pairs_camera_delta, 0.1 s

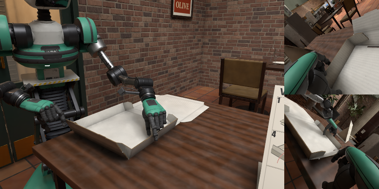R -328 119 765, 37 90 23, 92 -33 -23, 35, tips 15 11 124, 14 83 125, 5 40 64, -10 38 59, -21 38 54. L 37 151 759, 8 100 4, -27 -1 96, 47, tips 14 -5 124, 15 -90 126, 6 -44 74, -10 -40 66, -21 -39 59. Base. Camera 1182, 0 -95 -30

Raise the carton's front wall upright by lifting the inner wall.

R: position x=+11 y=-7 z=+8 rotation rx=-0.3 ry=+3.6 rz=-1.5 grip=-1 thumb thumb_x=+0 thumb_y=+0 thumb_z=+0 index index_x=+1 index_y=+0 index_z=+0 middle middle_x=+0 middle_y=+1 middle_z=+0 ring ring_x=+0 ring_y=+0 ring_z=+0 little little_x=+0 little_y=+0 little_z=+0 | L: position x=-5 y=+22 z=+6 rotation rx=-1.0 ry=+7.3 rz=+1.9 grip=+3 thumb thumb_x=+3 thumb_y=+3 thumb_z=+1 index index_x=+0 index_y=+0 index_z=+0 middle middle_x=+0 middle_y=+0 middle_z=+0 ring ring_x=+0 ring_y=+0 ring_z=+0 little little_x=+0 little_y=+0 little_z=+0 | base forward=+0 left=+0 turn_left=+0.0
